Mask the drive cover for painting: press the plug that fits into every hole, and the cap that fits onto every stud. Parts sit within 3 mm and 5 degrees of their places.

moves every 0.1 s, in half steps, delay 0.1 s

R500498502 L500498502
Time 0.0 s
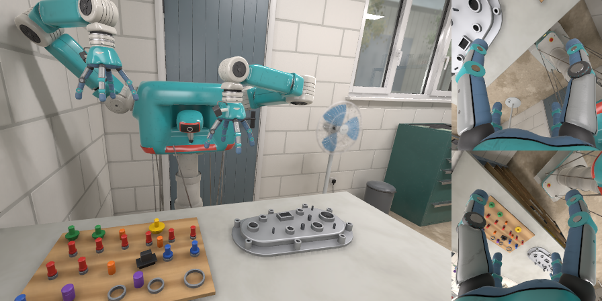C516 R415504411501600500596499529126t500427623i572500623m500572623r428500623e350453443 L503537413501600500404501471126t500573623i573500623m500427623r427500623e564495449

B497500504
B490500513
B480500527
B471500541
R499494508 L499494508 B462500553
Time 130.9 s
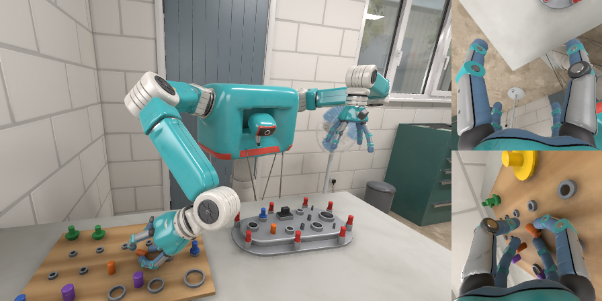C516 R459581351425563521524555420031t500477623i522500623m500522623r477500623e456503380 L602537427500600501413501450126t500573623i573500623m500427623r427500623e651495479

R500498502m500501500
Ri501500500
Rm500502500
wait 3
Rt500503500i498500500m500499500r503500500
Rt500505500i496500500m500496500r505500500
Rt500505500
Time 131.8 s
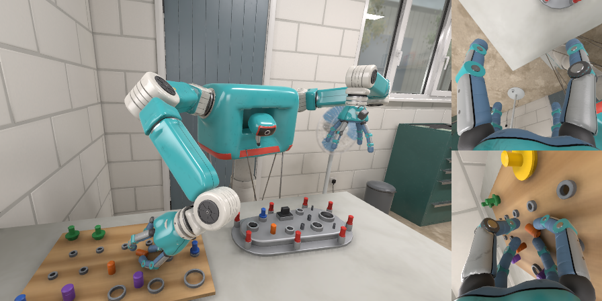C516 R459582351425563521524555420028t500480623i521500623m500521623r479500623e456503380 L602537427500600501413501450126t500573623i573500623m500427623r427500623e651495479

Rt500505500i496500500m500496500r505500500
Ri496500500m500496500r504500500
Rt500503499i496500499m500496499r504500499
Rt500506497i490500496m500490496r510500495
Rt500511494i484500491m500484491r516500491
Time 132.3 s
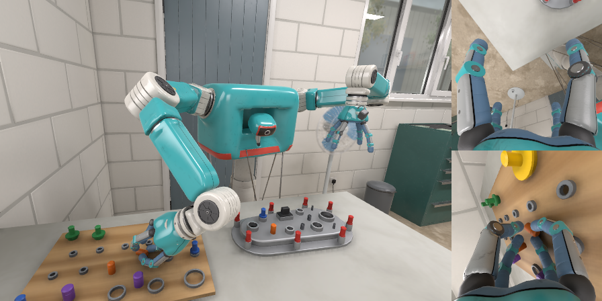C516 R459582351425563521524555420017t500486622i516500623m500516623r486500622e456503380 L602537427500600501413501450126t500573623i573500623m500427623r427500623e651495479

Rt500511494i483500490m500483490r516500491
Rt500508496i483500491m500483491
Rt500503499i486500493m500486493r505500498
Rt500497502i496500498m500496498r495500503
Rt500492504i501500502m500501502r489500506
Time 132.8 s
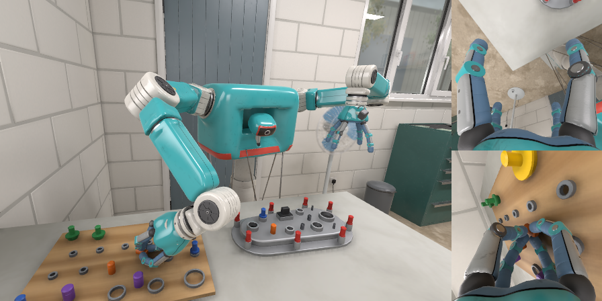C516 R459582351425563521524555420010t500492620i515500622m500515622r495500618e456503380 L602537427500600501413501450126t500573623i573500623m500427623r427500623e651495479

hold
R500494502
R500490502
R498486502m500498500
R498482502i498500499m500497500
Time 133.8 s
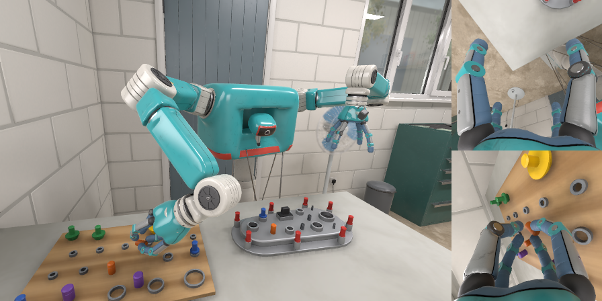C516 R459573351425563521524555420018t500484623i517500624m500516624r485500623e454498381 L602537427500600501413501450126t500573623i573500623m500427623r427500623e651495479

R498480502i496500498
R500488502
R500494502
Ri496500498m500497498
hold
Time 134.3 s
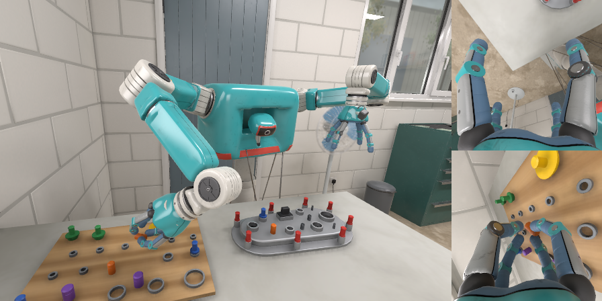C516 R459571351425563521524555420018t500484623i516500623m500516624r485500623e453497381 L602537427500600501413501450126t500573623i573500623m500427623r427500623e651495479

hold
hold
R500490502
R500482502m500496499
R504474502i496500498
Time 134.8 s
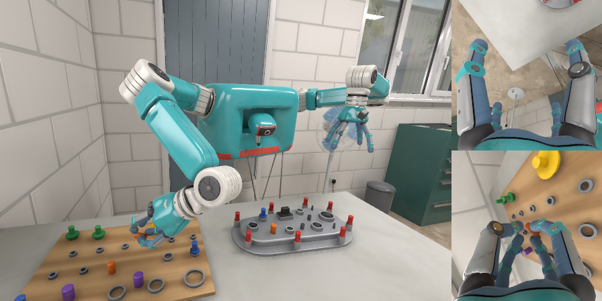C516 R459569351425563521524555420018t500484623i516500623m500516623r485500623e453496381 L602537427500600501413501450126t500573623i573500623m500427623r427500623e651495479

R514470505500500498500
R531474510500498496500
R551480515500498494500
R569488519499498488500
R579492523499496482500
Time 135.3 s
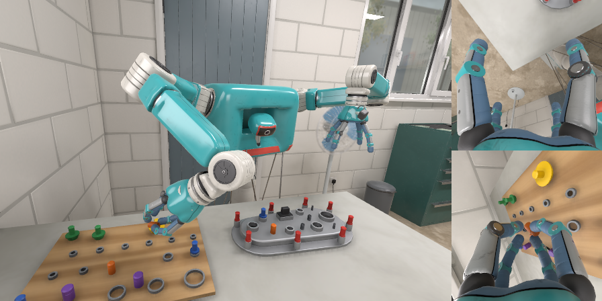C516 R470564354428567520528554420018t500484623i516500623m500516623r485500623e456493381 L602537427500600501413501450126t500573623i573500623m500427623r427500623e651495479

R580494525500492476500
R580494527500492470500m500495498
R580496529498492466500e510484501
R580496529498490466500i495500499
R580496529498490464500
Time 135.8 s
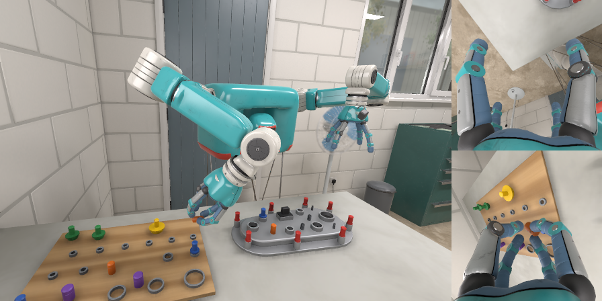C516 R492564362448584514548543423018t500484623i516500623m500515623r485500623e459489381 L602537427500600501413501450126t500573623i573500623m500427623r427500623e651495479

R580498531500490464500
R578498531500490464500i495500498
R578496533498490464500
R578496535498490464500
R576498535498490464500
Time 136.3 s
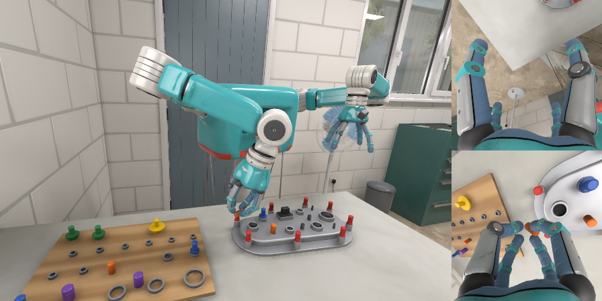C516 R514564371477597510566523429018t500484623i515500624m500515623r485500623e459490381 L602537427500600501413501450126t500573623i573500623m500427623r427500623e651495479

R576498535500490464500e506502498
R576496537500490464500i495500497
R576496539498490464500
R573498541498490466500
R573498541498490464500
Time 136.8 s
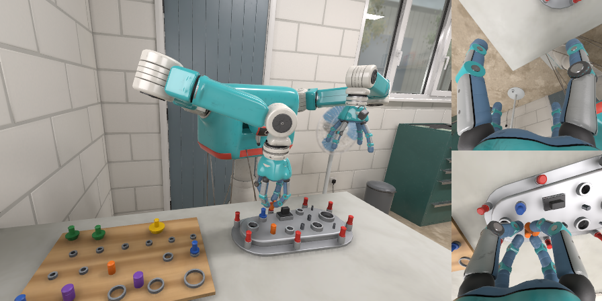C516 R536564381509599510577500436018t500484623i515500623m500515623r485500623e460492380 L602537427500600501413501450126t500573623i573500623m500427623r427500623e651495479

R575498541498490464500
R573498543500490464500
R571498543500490464500e516516497
R567502543498492466500m500495497e518518495
R561504540498492470500e518526495
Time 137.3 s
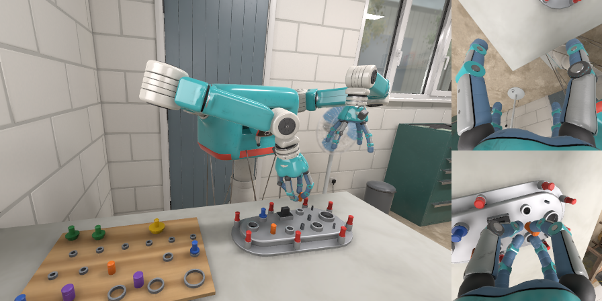C516 R556564393539591512578474443017t500484623i515500623m500515623r485500623e464497379 L602537427500600501413501450126t500573623i573500623m500427623r427500623e652495479

R550508533500492474500e518524497
R534516526499494480500e508530497
R523508516499496484500e504520498
R509510509499498490500i495500498m500495498e498514498
hold
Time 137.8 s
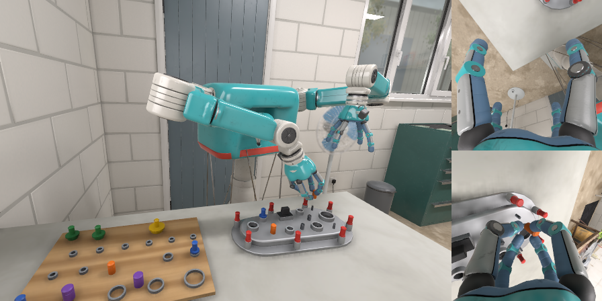C516 R565567399554583514575460446017t500484623i515500623m500515622r485500623e467503379 L602537427500600501413501450126t500573623i573500623m500427623r427500623e652495479

Rm500495499
hold
hold
Rm500495498
hold
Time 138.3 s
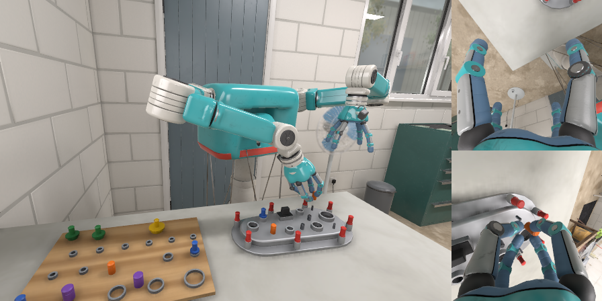C516 R565567399554583514575460447017t500484623i515500623m500515623r485500623e467503379 L602537427500600501413501450126t500573623i573500623m500427623r427500623e651495479

R500502502502502500500
R498508502504504502500
R498512504502506502500
R498514504502504502500m500496498
R500512504i494500498
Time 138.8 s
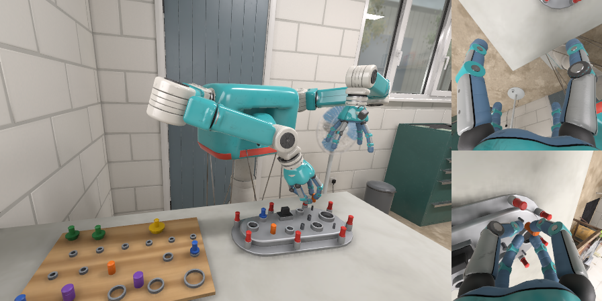C516 R565570399554583514573462443017t500484623i516500623m500515623r485500623e467504379 L602537427500600501413501450126t500573623i573500623m500427623r427500623e651495479

R500510502
hold
hold
hold
R498498500
R498500500
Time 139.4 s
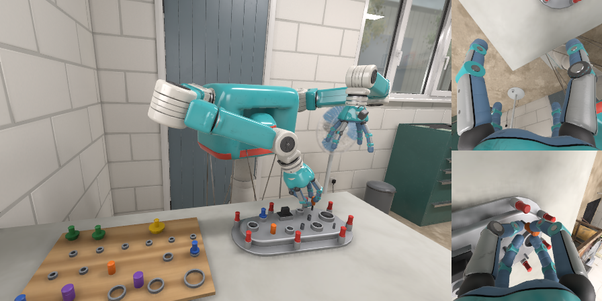C516 R565572399553583514573463443018t500484623i515500623m500515623r485500623e468505379 L602537427500600501413501450126t500573623i573500623m500427623r427500623e651495479

R498504502
R500504502
R500502502m500495498
R500502502
R498504502
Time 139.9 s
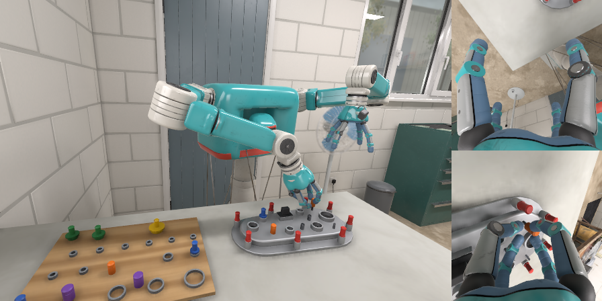C516 R565573399553583514573463443018t500484623i515500623m500515623r485500623e468506379 L602537427500600501413501450126t500573623i573500623m500427623r427500623e651495479

R498504502
hold
R500498502
hold
hold
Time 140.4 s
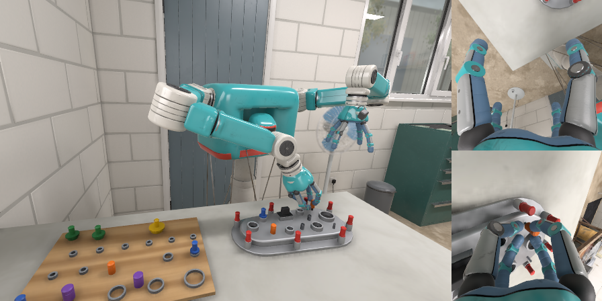C516 R565574399553583514573463443018t500484623i515500623m500515623r485500623e468507379 L602537427500600501413501450126t500573623i573500623m500427623r427500623e651495479

hold
Rt500492500i504500498m500504498r492500500
Ri505500498m500505498
Ri506500498m500506498
Ri506500500m500506500
Ri504500501m500504501
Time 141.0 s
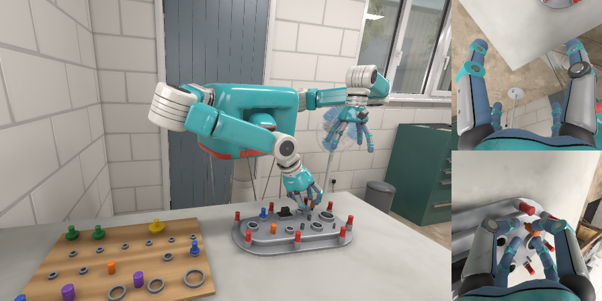C516 R565574399553583514573463443030t500477623i520500621m500520621r478500623e468507379 L602537427500600501413501450126t500573623i573500623m500427623r427500623e651495479

Ri503500502m500502502
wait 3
R498494502
R496484500
R494474500
R490468499
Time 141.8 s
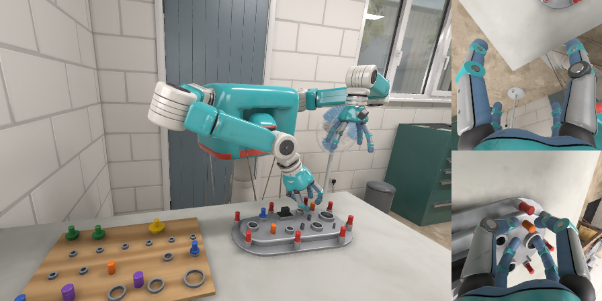C516 R565572399553583514573463443033t500476623i524500623m500523623r477500623e467505379 L602537427500600501413501450126t500573623i573500623m500427623r427500623e651495479

R488464499
R488460499
R490460499
R492468499
R494478500
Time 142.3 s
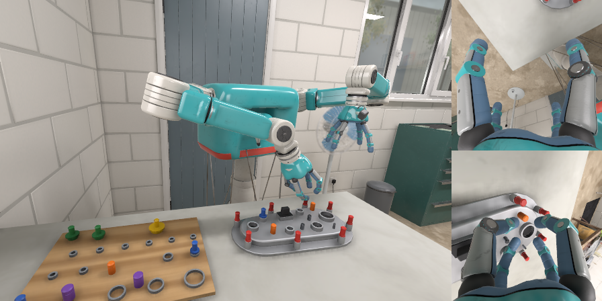C516 R562563398553583514573463443033t500476623i524500623m500523623r477500623e463500379 L602537427500600501413501450126t500573623i573500623m500427623r427500623e651495479

hold
R498494502
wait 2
Rt500504500i496500500m500497500r503500500
Rt500504498i494500498m500494498r506500498
Rt500503500i497500500m500497500r503500500
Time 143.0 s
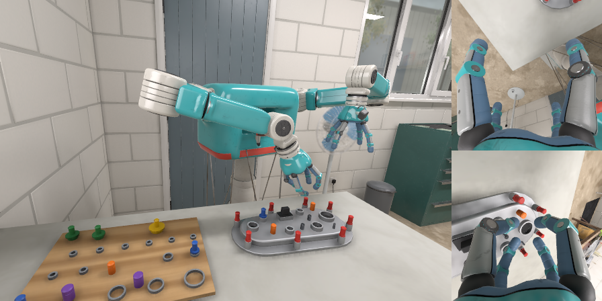C516 R561562398553583514574463443030t500478623i522500623m500522623r478500623e462500379 L602537427500600501413501450126t500573623i573500623m500427623r427500623e651495479

Rt500504499i494500498m500494498r507500498
Rt500500501i500500501m500501501r499500501
hold
hold
R502496500
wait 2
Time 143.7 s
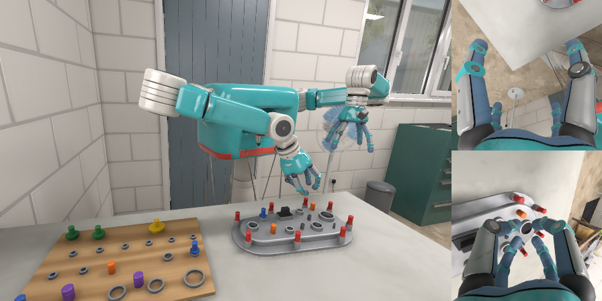C516 R562561398553583514573463443026t500480623i519500623m500520623r480500623e463500379 L602537427500600501413501450126t500573623i573500623m500427623r427500623e651495479

R500498504
hold
R502498502
hold
hold
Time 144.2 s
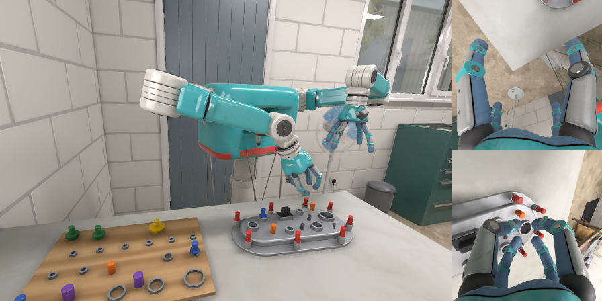C516 R562562398553583514574463443026t500480623i519500623m500520623r480500623e463500379 L602537427500600501413501450126t500573623i573500623m500427623r427500623e651495479

R502496502
hold
R502498502
R502498502
R502498502
R504496502
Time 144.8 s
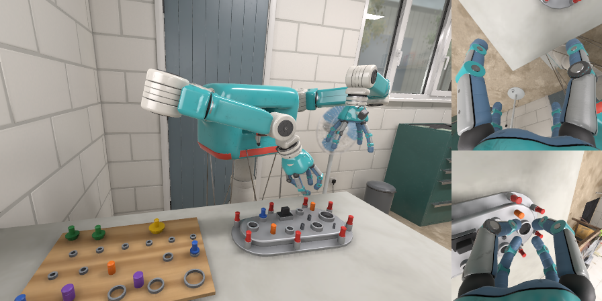C516 R563562398553583514574463443026t500480623i519500623m500520623r480500623e464500379 L602537427500600501413501450126t500573623i573500623m500427623r427500623e651495479

R504496502
hold
R502498502
R504498502
R504498502
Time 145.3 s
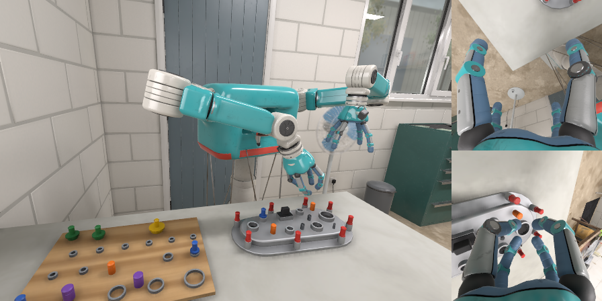C516 R564562399553583514574463443026t500480623i519500623m500520623r480500623e465500379 L602537427500600501413501450126t500573623i573500623m500427623r427500623e651495479

R504496502
R504496504500502500500
R504498504
R502498504500504500500
R502498502502506500500
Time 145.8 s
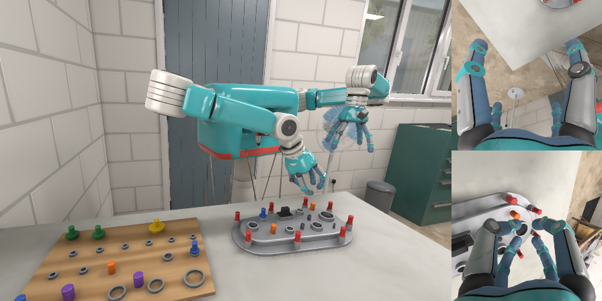C516 R565562399553583514573463442026t500480623i519500623m500520623r480500623e466500379 L602537427500600501413501450126t500573623i573500623m500427623r427500623e651495479

R504498502502510500500
R504498502504512500500
R502496504506516502500e506492500
R502496502506520502500
R502498502506524502500
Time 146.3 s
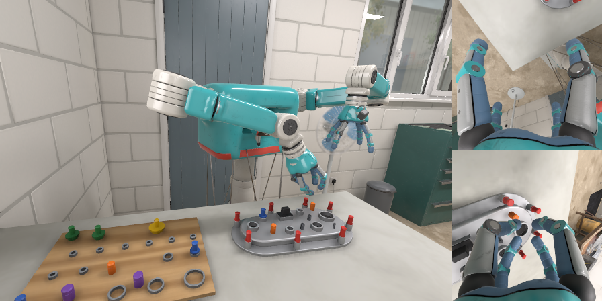C516 R566562399554584510566466433026t500480623i519500623m500520623r480500623e468499379 L602537427500600501413501450126t500573623i573500623m500427623r427500623e651495479

R502498502506526502500
R502498504508528503500
R504498504510532503500
R502498504510534503500
R502498502510534503500
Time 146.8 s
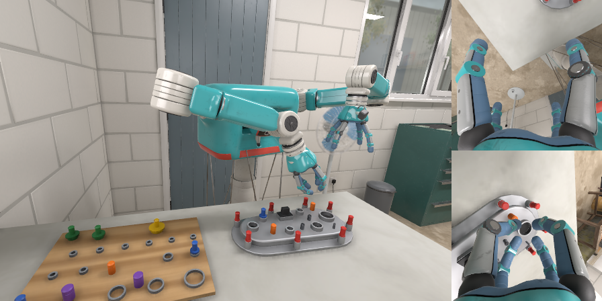C516 R567562399553585502546473415026t500480623i519500623m500520623r480500623e470499379 L602537427500600501413501450126t500573623i573500623m500427623r427500623e651495479

R502498502510534505500
R502498504510536505500
R502498504510536503500
R502500502510536503500e518496501
R502500502510534503500
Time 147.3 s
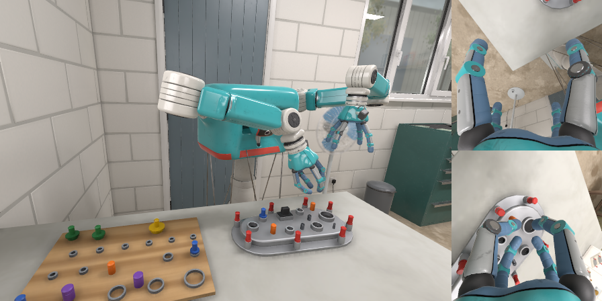C516 R567562399549587494517483403026t500480623i519500623m500520623r480500623e474500379 L602537427500600501413501450126t500573623i573500623m500427623r427500623e651495479

R502498502510534505500
R502498504510536505500
R502500504510536503500
R502500502510534503500
R502500502508532503500
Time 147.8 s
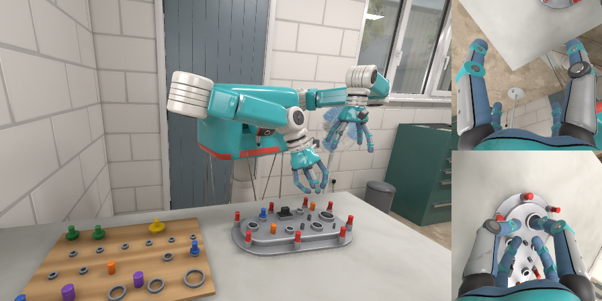C516 R568563399542590487485493401026t500480623i519500623m500520623r480500623e479501379 L602537427500600501413501450126t500573623i573500623m500427623r427500623e651495479

R502498502504520502500
hold
hold
R498498502500500500500
R498498502502502500500
R500498502504514500500
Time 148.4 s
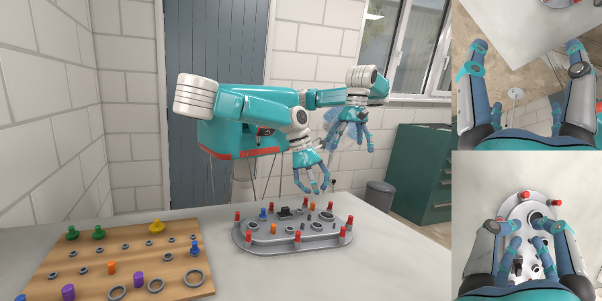C516 R568563399539591484473495404026t500480623i519500623m500520623r480500623e481501379 L602537427500600501413501450126t500573623i573500623m500427623r427500623e651495479

R502500502508528503500
R502500504510534505500
R500500502510536505500
R502500502510536503500
R502500502510534503500
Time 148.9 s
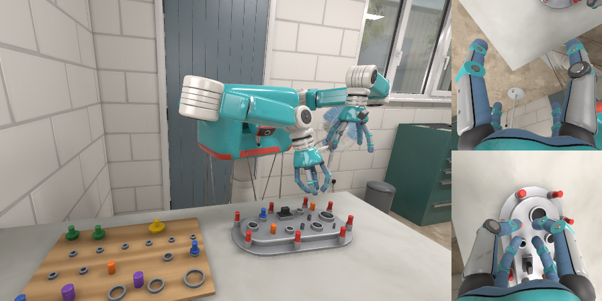C516 R568564400532593482448501415026t500480623i519500623m500520623r480500623e486502380 L602537427500600501413501450126t500573623i573500623m500427623r427500623e651495479

R500500502510534503500
R500500502510536503500
R500502502510536505500
R502502502510534505500
R502500502508534503500
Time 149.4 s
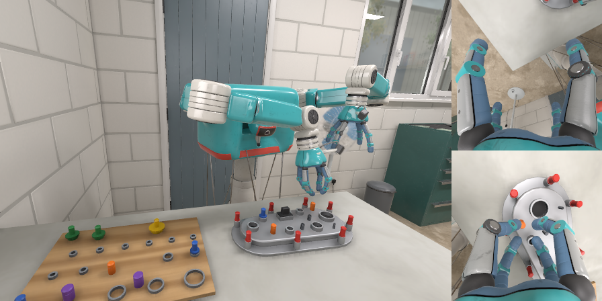C516 R568565400522596482423506437026t500480623i519500623m500520623r480500623e490504381 L602537427500600501413501450126t500573623i573500623m500427623r427500623e651495479

R500500502510534503500
R500500500510536503500
R500500502510536505500
R500500502510534505500
R500500502510534503500
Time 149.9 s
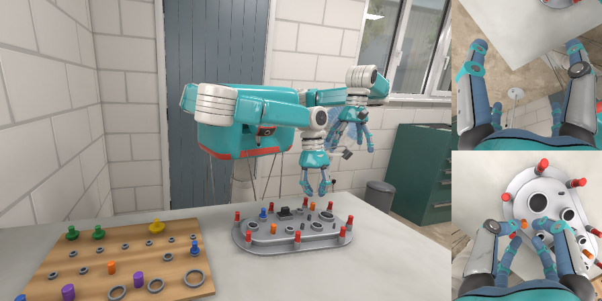C516 R569566400513598485406507466026t500480623i519500623m500520623r480500623e494506382 L602537427500600501413501450126t500573623i573500623m500427623r427500623e651495479

R498500500510534503500
R500500500510534503500
R500500502510534505500
R500500502508534505500
R500498500508532503500
